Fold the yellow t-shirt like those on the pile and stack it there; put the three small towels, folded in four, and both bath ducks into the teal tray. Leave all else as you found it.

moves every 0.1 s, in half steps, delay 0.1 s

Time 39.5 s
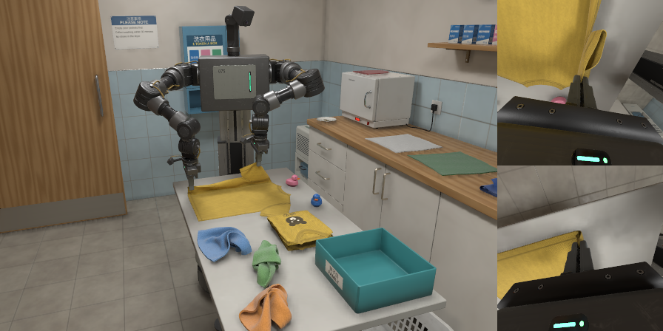C520 R431679657495599516471483594003e390574667 L509661679495599516471483594002e566565674

R504502482506500503500 L520516433507500501500
R504506484506500503500 L520524439507500501500
R505506486506500503500 L519530443506500503500
R505508486506500503500 L518536447506500503500
R504508487507500501500 L513538452504500501500
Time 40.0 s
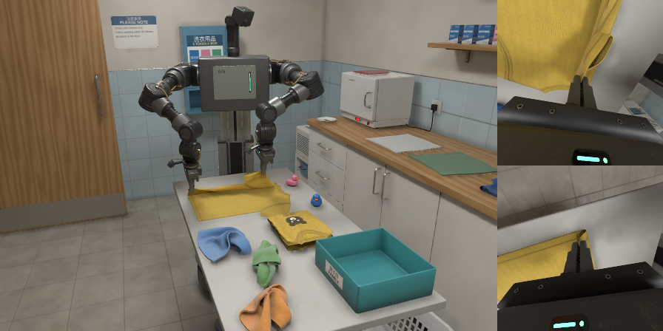C520 R433680653494598521471478593003e396576666 L514666663493597522472477593002e566567674

R503510489507500501500 L512542459504500501500
R503510489506500503500 L511542463504500501500
R503512491506500503500 L511544469504500501500
R504510493 L510544473504500501500
R501512496504500501500 L507542479504500501500
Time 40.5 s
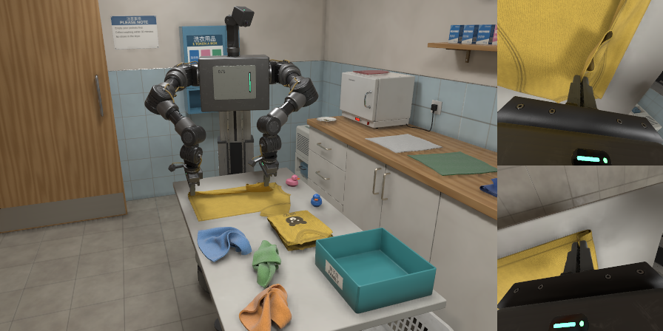C520 R433683650492596526472472592003e403578665 L516676654492596526472473592002e559575673

R501510496504500501500 L504540484504498501500
R500510497504500501500 L503534489
R500508497504500501500 L503530491503500500500
L503518494
L501510499501500501500
